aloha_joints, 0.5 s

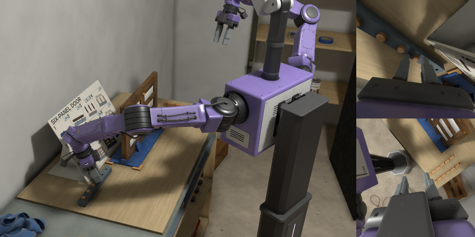R joints 156 43 61 100 3 -105 -6, 401 -122 1345, 0 34 -94, 100 0 0, 40. L joints 110 67 32 68 -24 -86 -113, 443 528 903, -17 -29 -94, 86 -51 0, 30. Torso joints 830. Base. Camera -711 1219 1924, 62 -61 -49, -69 -72 3
[1.920, 1.173, 0.563, 1.179, -0.424, -1.496, -1.973, 0.32, 2.715, 0.758, 1.060, 1.754, 0.045, -1.836, -0.102, 0.42, 0.830, 0.000, 0.000, 0.000]

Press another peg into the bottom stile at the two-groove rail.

[1.912, 1.170, 0.564, 1.174, -0.421, -1.490, -1.981, 0.00, 2.715, 0.757, 1.060, 1.753, 0.045, -1.836, -0.102, 0.42, 0.830, 0.000, 0.000, 0.000]
